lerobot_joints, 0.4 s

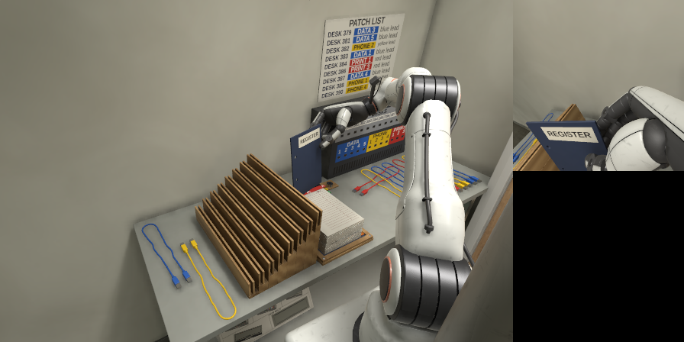R joints 42 48 62 16 115 -85, 625 -214 247, -29 75 -59, 95 30 -8, 12, tips 21 49 176, 34 83 178, 8 83 178, -14 57 91, -30 56 82. Torso joints 503. Base. Camera -100 373 705, 76 -37 -53, -44 -90 -1
{"j1.pos": 41.7, "j2.pos": 47.9, "j3.pos": 61.8, "j4.pos": 15.8, "j5.pos": 115.4, "j6.pos": -84.6, "grip.pos": 9, "thumb_x.pos": 21.0, "thumb_y.pos": 49.5, "thumb_z.pos": 176.2, "index_x.pos": 33.7, "index_y.pos": 83.0, "index_z.pos": 177.8, "middle_x.pos": 8.4, "middle_y.pos": 82.8, "middle_z.pos": 177.7, "ring_x.pos": -13.9, "ring_y.pos": 56.9, "ring_z.pos": 90.9, "little_x.pos": -30.2, "little_y.pos": 55.7, "little_z.pos": 82.3, "t1.pos": 503.2, "forward.pos": 0.0, "left.pos": 0.0, "turn_left.pos": 0.0}

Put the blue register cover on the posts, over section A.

{"j1.pos": 44.1, "j2.pos": 63.7, "j3.pos": 53.2, "j4.pos": 16.9, "j5.pos": 133.4, "j6.pos": -85.9, "grip.pos": 3, "thumb_x.pos": 21.1, "thumb_y.pos": 53.5, "thumb_z.pos": 176.2, "index_x.pos": 33.4, "index_y.pos": 79.1, "index_z.pos": 177.8, "middle_x.pos": 9.4, "middle_y.pos": 77.8, "middle_z.pos": 177.8, "ring_x.pos": -13.9, "ring_y.pos": 57.2, "ring_z.pos": 93.1, "little_x.pos": -30.2, "little_y.pos": 55.7, "little_z.pos": 84.3, "t1.pos": 503.3, "forward.pos": 0.0, "left.pos": 0.0, "turn_left.pos": 0.0}
